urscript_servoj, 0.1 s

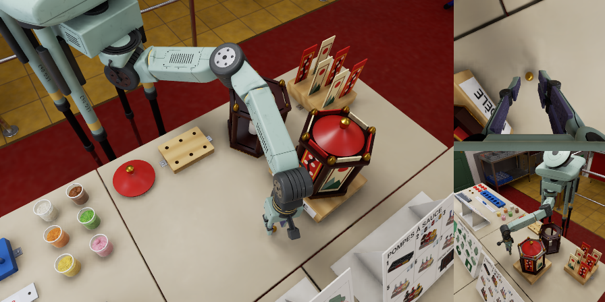R joints -23 110 110 65 63 81 2, 864 -78 54, 0 0 -100, -62 -79 0, 34. Torso joints 611. Base. Camera 929 -416 902, -32 44 -84, 79 61 2
servoj([-0.4076, 1.9148, 1.9269, 1.1283, 1.1038, 1.4168, 0.0432])
rq_move(183)
set_torso([0.611])
set_base([0.000, 0.000, 0.0000])

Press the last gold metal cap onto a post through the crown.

servoj([-0.4002, 1.9352, 1.9624, 1.1283, 1.0672, 1.3979, 0.0538])
